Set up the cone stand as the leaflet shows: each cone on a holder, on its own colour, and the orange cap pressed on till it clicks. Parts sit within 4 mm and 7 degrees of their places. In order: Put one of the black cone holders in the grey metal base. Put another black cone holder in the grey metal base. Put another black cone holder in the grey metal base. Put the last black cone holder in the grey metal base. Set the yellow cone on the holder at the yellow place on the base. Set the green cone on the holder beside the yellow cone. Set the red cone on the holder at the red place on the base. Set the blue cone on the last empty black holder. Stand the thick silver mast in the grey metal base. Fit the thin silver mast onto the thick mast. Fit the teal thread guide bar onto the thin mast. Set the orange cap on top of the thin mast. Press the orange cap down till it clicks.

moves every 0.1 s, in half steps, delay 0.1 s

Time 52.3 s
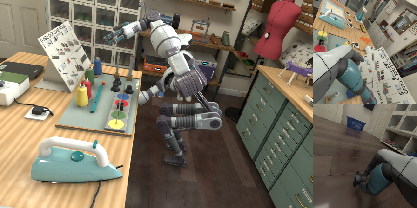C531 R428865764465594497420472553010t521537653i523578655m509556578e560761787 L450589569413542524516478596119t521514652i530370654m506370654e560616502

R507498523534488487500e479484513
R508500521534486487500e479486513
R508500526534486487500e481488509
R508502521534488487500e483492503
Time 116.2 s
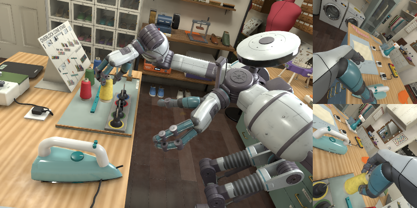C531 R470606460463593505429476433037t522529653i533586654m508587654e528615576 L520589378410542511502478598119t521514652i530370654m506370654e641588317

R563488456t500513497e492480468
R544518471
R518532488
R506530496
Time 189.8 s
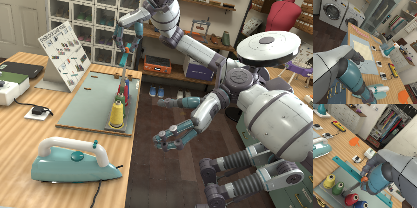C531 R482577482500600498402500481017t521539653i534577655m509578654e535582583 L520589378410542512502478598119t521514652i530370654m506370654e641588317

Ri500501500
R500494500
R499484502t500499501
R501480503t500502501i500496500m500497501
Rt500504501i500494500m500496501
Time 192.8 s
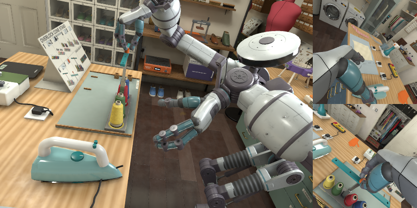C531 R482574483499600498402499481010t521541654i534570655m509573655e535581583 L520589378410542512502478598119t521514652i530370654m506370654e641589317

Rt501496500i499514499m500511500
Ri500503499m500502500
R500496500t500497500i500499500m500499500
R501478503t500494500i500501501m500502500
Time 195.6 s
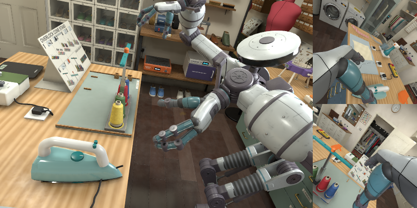C531 R506565533466594498408466480119t522487652i533628654m509630655e570587633 L520589378410542512502478598119t521514652i530370654m506370654e641588317

hold
hold
hold
hold
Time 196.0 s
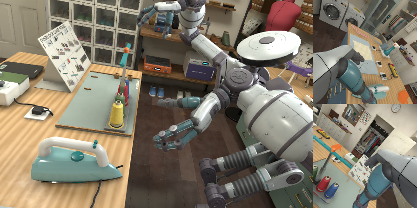C531 R506565533466594498408466480119t522487652i533628654m509630655e570587633 L520589378410542512502478598119t521514652i530370654m506370654e641588317

done
